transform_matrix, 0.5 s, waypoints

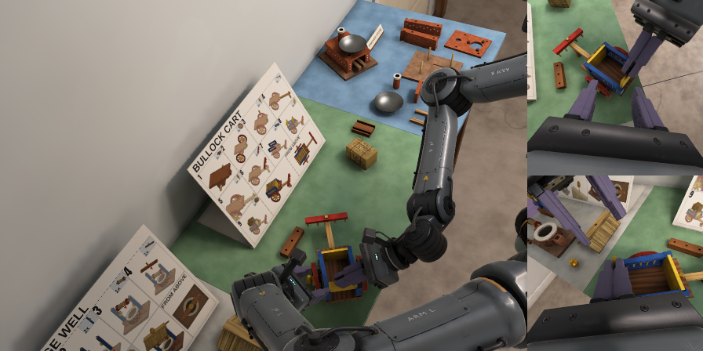R 372 201 147, 65 49 -57, 60 -80 -1, 5. L 417 248 177, -20 -67 -71, -91 39 -12, 54. Base. Camera 141 681 1234, 39 -48 -79, -85 -51 -12
right matrix: 0.465 0.599 0.652 0.372 0.338 -0.801 0.495 0.201 0.818 -0.010 -0.575 0.147; gripper: 0.005
left matrix: -0.356 -0.914 -0.196 0.417 -0.630 0.389 -0.672 0.248 0.690 -0.116 -0.714 0.177; gripper: 0.054
base: 0.000 0.000 0.000

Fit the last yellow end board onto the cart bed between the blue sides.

right matrix: 0.465 0.600 0.651 0.372 0.339 -0.800 0.495 0.201 0.818 -0.010 -0.575 0.131; gripper: 0.000
